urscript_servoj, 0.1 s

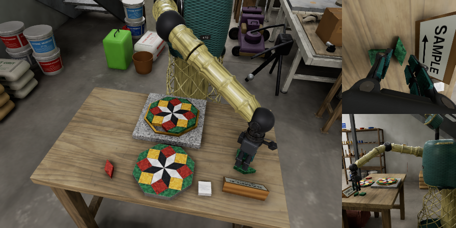R joints 105 3 48 60 126 66 -7, 923 56 66, -1 -1 -100, 77 -64 0, 43. Torso joints 634. Base. Camera 1458 -282 852, -72 5 -69, 6 100 1
servoj([1.8398, 0.0565, 0.8435, 1.0526, 2.2063, 1.1542, -0.1202])
rq_move(157)
set_torso([0.634])
set_base([0.000, 0.000, 0.0000])

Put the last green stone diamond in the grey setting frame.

servoj([1.8375, 0.0565, 0.8428, 1.0519, 2.2050, 1.1521, -0.1203])
set_base([0.000, 0.000, 0.0002])
